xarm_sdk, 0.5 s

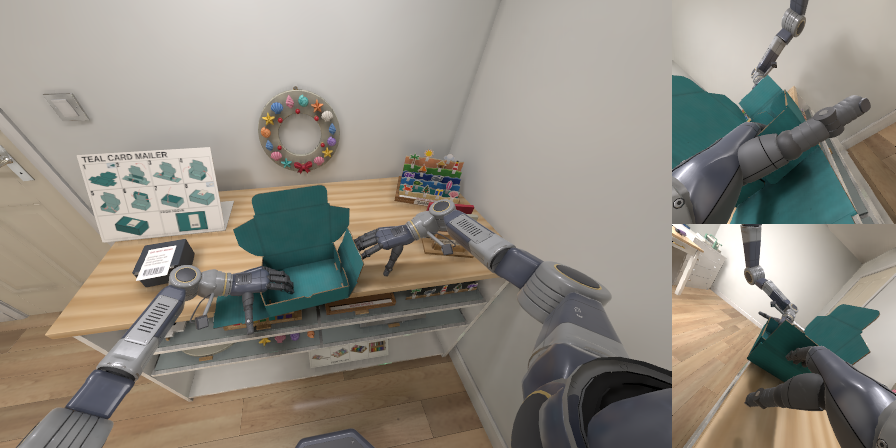R 537 -196 877, -2 42 -91, -4 91 42, 83, tips 51 18 124, 22 114 121, 4 118 123, -14 120 116, -33 114 95. L 505 103 813, 9 -46 -88, -7 88 -47, 61, tips 123 -19 41, 22 -95 125, 10 -95 125, -13 -91 122, -31 -87 110. Base. Camera 114 -13 1430, 74 -11 -67, -15 -99 0
right.set_servo_cartesian([536.9, -196.4, 876.8, 155.0, 0.0, -177.8])
right.set_gripper_position(738)
right.move_thumb(51.3, 17.7, 124.1)
right.move_index(22.0, 113.8, 120.6)
right.move_middle(4.0, 118.1, 122.6)
right.move_ring(-14.1, 120.0, 116.3)
right.move_little(-32.7, 113.9, 95.1)
left.set_servo_cartesian([504.7, 103.1, 813.3, -152.1, 2.7, -173.9])
left.set_gripper_position(537)
left.move_thumb(123.3, -19.0, 41.2)
left.move_index(21.6, -94.9, 125.2)
left.move_middle(9.8, -94.6, 125.4)
left.move_ring(-12.7, -91.1, 121.8)
left.move_little(-31.1, -87.4, 109.6)
base.move(0.0, 0.0, 0.0)

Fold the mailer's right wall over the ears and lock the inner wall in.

right.set_servo_cartesian([548.4, -188.1, 889.0, 155.0, 2.0, -175.8])
right.set_gripper_position(702)
right.move_thumb(14.7, 4.1, 124.6)
right.move_index(21.4, 89.6, 125.9)
right.move_middle(3.9, 93.5, 125.5)
right.move_ring(-12.2, 95.3, 121.7)
right.move_little(-27.4, 96.3, 106.3)
left.set_servo_cartesian([504.4, 102.2, 802.6, -153.6, 1.6, -174.3])
left.set_gripper_position(504)
left.move_thumb(123.5, -19.0, 41.3)
left.move_index(21.1, -95.1, 125.0)
left.move_middle(10.6, -86.9, 126.4)
left.move_ring(-12.0, -91.0, 121.5)
left.move_little(-31.2, -88.8, 109.1)
base.move(-0.1, 0.0, 0.0)
